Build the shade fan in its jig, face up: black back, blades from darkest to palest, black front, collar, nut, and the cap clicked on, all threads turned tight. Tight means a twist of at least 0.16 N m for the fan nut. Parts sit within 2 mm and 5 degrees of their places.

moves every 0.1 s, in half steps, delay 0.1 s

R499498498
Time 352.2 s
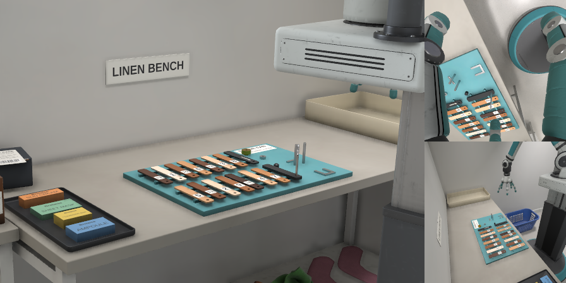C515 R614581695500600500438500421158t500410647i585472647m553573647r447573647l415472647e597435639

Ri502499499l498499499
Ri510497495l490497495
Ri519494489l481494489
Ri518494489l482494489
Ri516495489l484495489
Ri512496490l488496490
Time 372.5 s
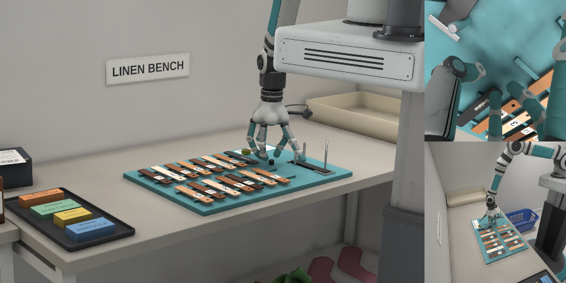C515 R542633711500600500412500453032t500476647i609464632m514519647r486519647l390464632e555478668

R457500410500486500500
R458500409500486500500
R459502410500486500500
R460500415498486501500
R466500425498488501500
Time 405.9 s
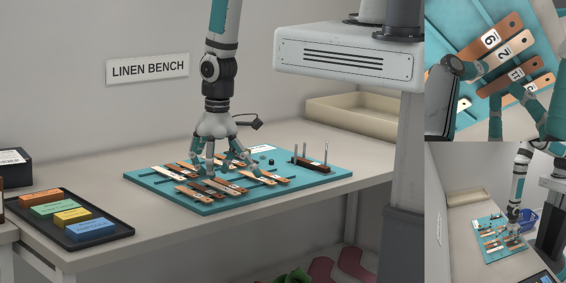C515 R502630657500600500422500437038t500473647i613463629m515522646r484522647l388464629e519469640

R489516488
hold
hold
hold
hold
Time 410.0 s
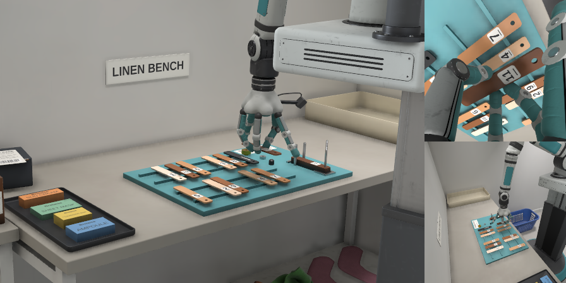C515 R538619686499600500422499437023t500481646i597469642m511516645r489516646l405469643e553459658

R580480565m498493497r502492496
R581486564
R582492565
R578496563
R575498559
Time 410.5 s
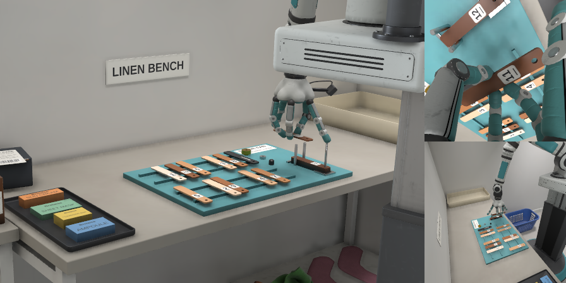C515 R560615704499600500422499437023t500481646i597469642m511516645r489516645l405469643e569460663

R556506543
R535514526
R516514511
hold
R500500497502500499500
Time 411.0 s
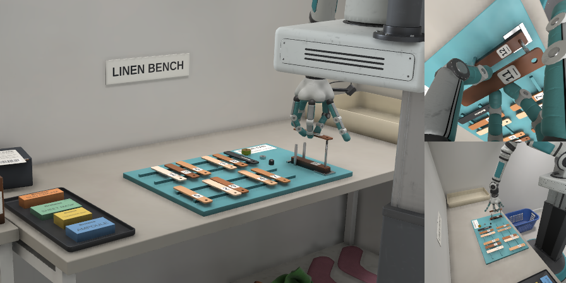C515 R571617713499600500422499437023t500481646i597469642m511516645r489516645l405469643e575464666

Rm499493497r501492497
hold
R499498496500498500500
R498500494500496500500
R498504494500496500500
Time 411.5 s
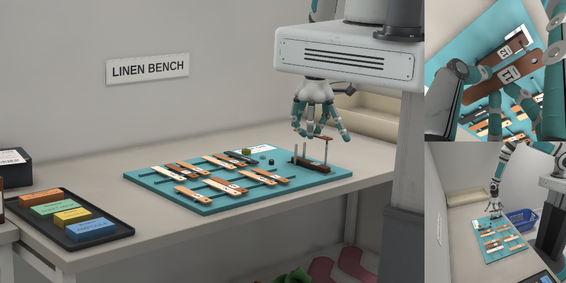C515 R571618713500600500423500436023t500481646i597469642m511516645r488515646l405469643e575465666

R499508496
R500506497
R502502499
hold
R500498497
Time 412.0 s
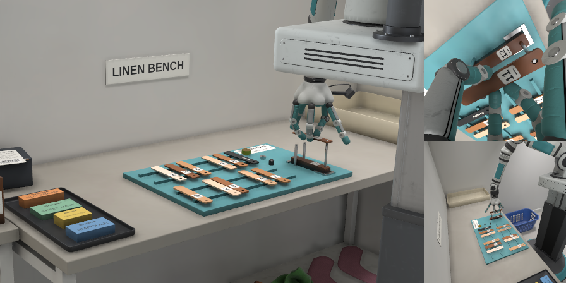C515 R571620713500600500424500435023t500480646i597469642m511516645r488515646l405469643e574466667

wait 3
R499498496
hold
R499496496
hold
hold
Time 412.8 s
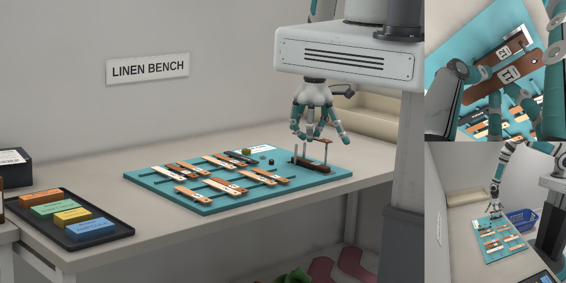C515 R571619712500600500424500435023t500480646i597469642m511516645r488516646l405469643e574466667

R502518499
R503540500500502500500
R503556500
R500560500
R500554497
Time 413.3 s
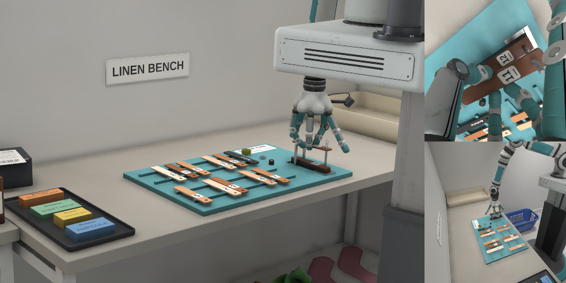C515 R571629713500600500423500436023t500480646i597469642m511516645r488515646l405469643e574475671

R500542497
R500522497
hold
R500498497
Rt500511495m500493498
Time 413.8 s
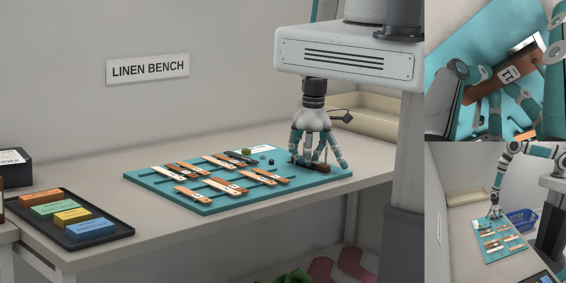C515 R571637713500600500423500436023t500480646i597469642m511516645r488515646l405469643e574480672

Rt500508496i502499499m500495499r501494498l496499498
R500500497t500503498i501500500m500498499r500498499l499500499
Rt500499500m500500499r499500500l501500500
Ri499500501r500501500l501500501
R500498497t500499500m501501500r499501500l503501502
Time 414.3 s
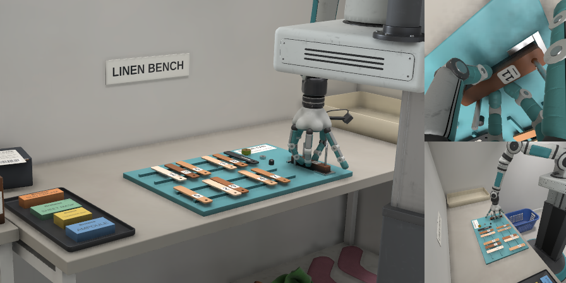C515 R571637713500600500423500436025t500479646i597469642m512517645r488516646l405469643e574481672

R502496499t500499500m501501500r499501500
R502492499t500497500i503499498m503503500r497503500l498499499
R500480497t500495500m503504500r497503500l496499498
R498464497t500497500i505499497m502503500r498503500l494498496
R492438496t500498500i508498494m501502501r498503500l490497493
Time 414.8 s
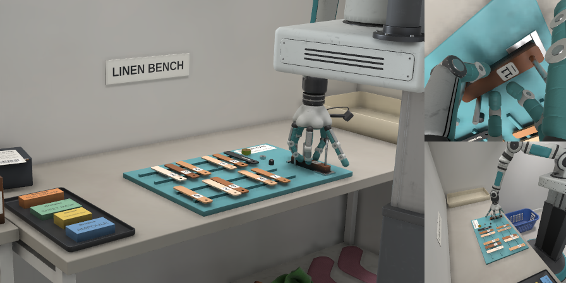C515 R571633713500600500423500436034t500474646i599468640m515520645r485519646l403469642e574477671

R482422493t500499500i506498496m501501501l492497494
R450438480i510497492m501501501r499502501l488496490
R416468469
R396490466i507497493l493498494
R391502470i504498496l494498495
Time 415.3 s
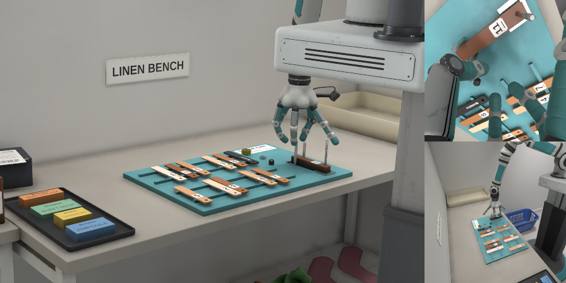C515 R557621708500600500423500436037t500473646i609465633m515521646r484522647l392465633e567466666

R393508471i503499497
R394512473i503499497
R394514473i504499496
R392514474
R393512476
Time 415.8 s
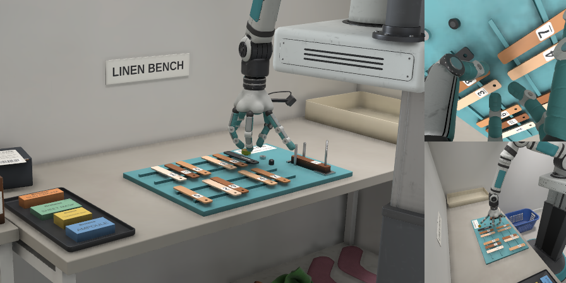C515 R527624701501600500423500436037t500473646i610464632m515521646r484522647l387463629e548469661

R395514474500502500500
R393514476
R393514476
R395512474
R401514475
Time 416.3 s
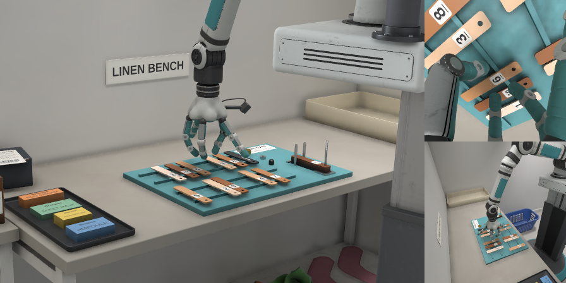C515 R495628694501600500422501437037t500473646i610464632m515521646r484522647l387463629e527478653

R425522481
R454526490
R479516496
hold
hold
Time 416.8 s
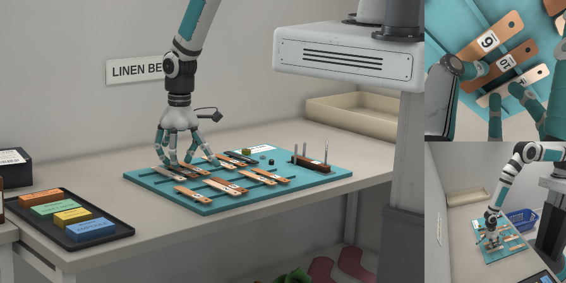C515 R482633691501600500422501437037t500473646i610464632m515521646r484522647l387463629e521485650

hold
hold
hold
R504498502
hold
hold
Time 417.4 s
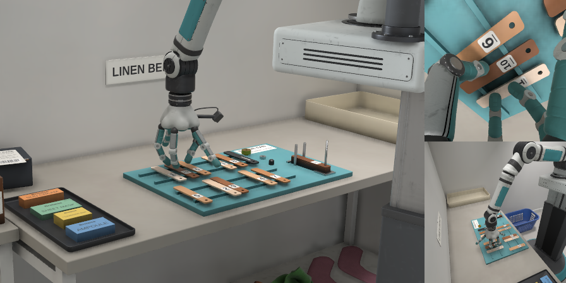C515 R483633691501600500422500437037t500473646i610464632m515521646r484522647l387463629e521485650

hold
Rt500503501i503499497m498498501r502497500
Rt500501500m499499500r501498499
Rt500505498i501500499m497496498r504495498l502501502
Rt500502500i502499498m499498500r502498500l501500500
R503506500t500503499m498497499r502498499
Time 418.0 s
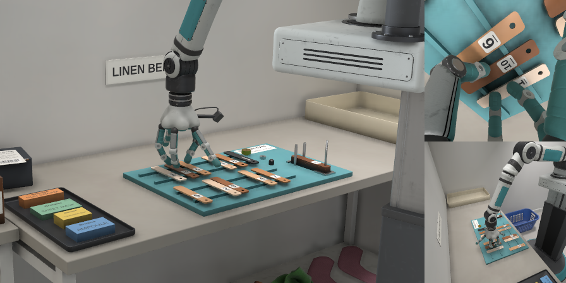C515 R483633691501600500422500437030t500477645i610464632m513519646r487518646l388464630e521485650

R504518499501502502500t500498501i503499497m501501501r499501501l499499499
R505526496t500500501i503499497m500500501r500500501
R504524499i503499497m501501501
R503518500
hold
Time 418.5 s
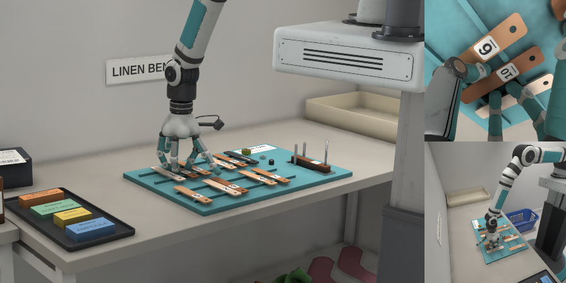C515 R483639691500600500422500438030t500477647i611464631m514519647r487518647l387463629e521490651

hold
Rt500502500m498498500r501498500
Rt500506500m496496500r503495500
hold
Rt500502499m496495499r504495499
Rt500505497i501500499m498496497r503496497l500501500
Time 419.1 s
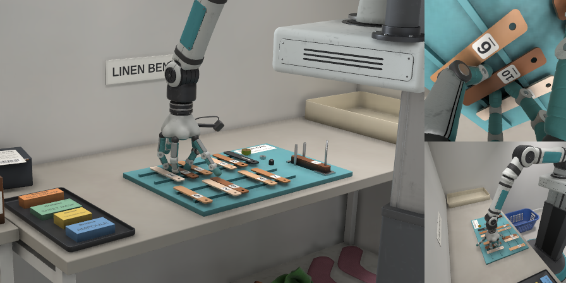C515 R483639691500600501422500437025t500480648i611464631m512517648r488517648l387463629e521490651

Rt500509495i498501501m496494496r504493495l503501503
R504498499t500513493i495502504m495492494r506491494l506502506
R507476500i494502505r505492495
R515454503i495502504m496492496r504492496l506502505
R543448510i497501502l506502505
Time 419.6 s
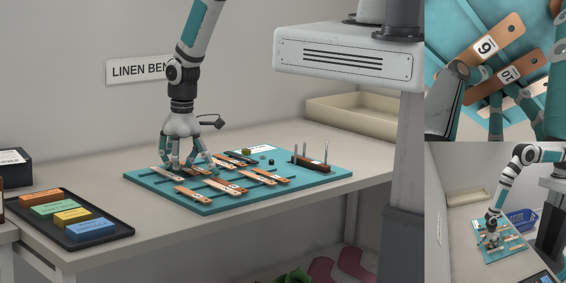C515 R485634692500600501422500438022t500481647i602467639m511516646r490516646l393465635e522485651

R575456516m497492496r503491496l506502505
R593464523m497491496l506502505
R597470525i502499499l504501503
R598472523
R598472523
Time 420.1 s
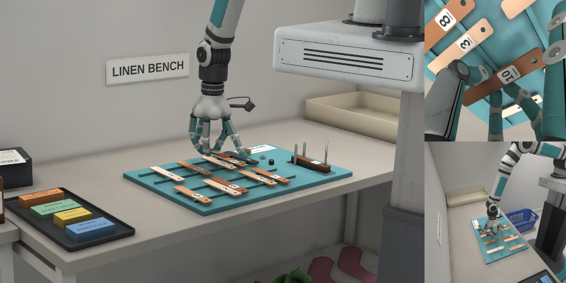C515 R505626697500600501422500437022t500481647i598468641m511516646r490516646l400467640e532475655

R598472523
R598472523499500498500
R597472522
R597472522i499500500m498491496r502490496
R598476523
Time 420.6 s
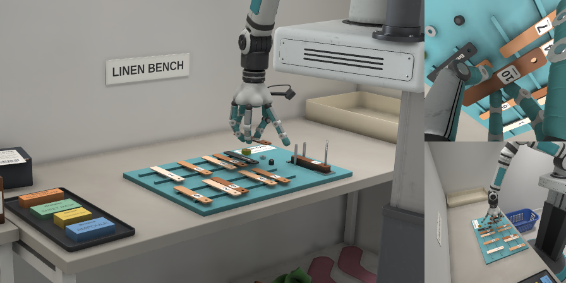C515 R535618704500600500422500437022t500481647i600467640m511516646r490516646l400467640e552464661

R601482524i498501501
R601488524i496502503
R600494522i495502503
R594498521
R586500520i499500500
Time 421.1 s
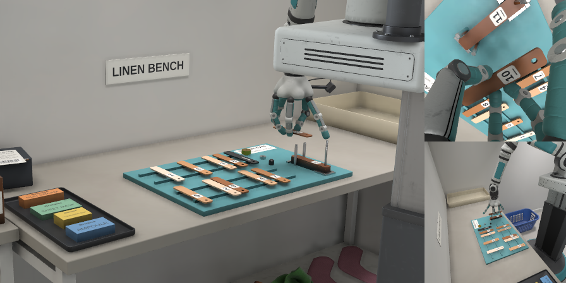C515 R562615711500600500422500437022t500481647i594470643m511516646r489516647l400467640e569462664

R561508514i499500500m498491496
R535516506i498501501
R514510502
R503502498i497501501m499491496r502490495
hold
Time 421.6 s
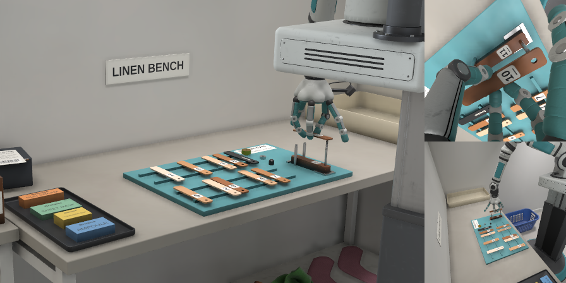C515 R571618713500600500422500437022t500481647i592470644m511516646r489515647l400467640e575465666

hold
Ri499500501r501490496
hold
hold
R499496496
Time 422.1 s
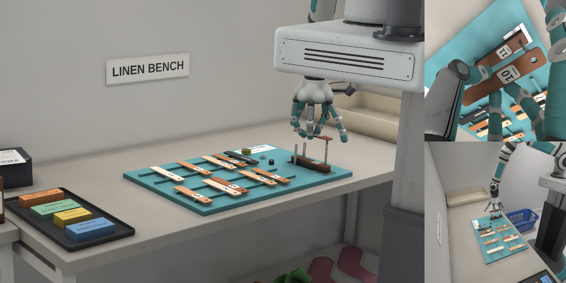C515 R571618713500600500422500438022t500480647i590471645m512515646r489515646l400467640e574465666

hold
hold
hold
R500502497500498500500
R502504499
R502506499
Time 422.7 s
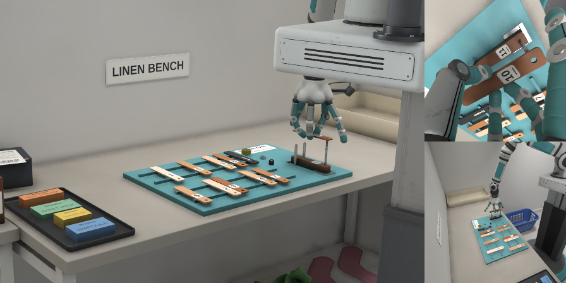C515 R571618713500600500423500437022t500480647i590471645m512515646r489515646l400467640e574465666

R500510497
hold
hold
hold
hold
R502516499
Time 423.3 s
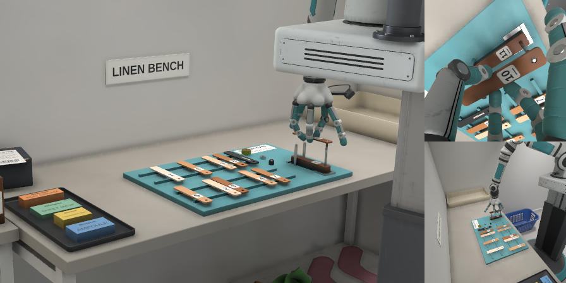C515 R571620713500600500422500437022t500480647i590471645m512515646r489515646l400467640e574466667

R502536499
R500552497
R500556497
R500550497i500500499m500491497r501490496
R500538497
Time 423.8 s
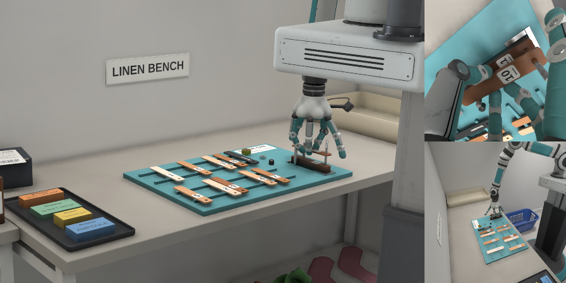C515 R571632713500600499422500437022t500480647i590471645m512515646r489515646l400467640e574477671

R500520497
hold
R500500497
hold
Rt500510495m499494497r501493497
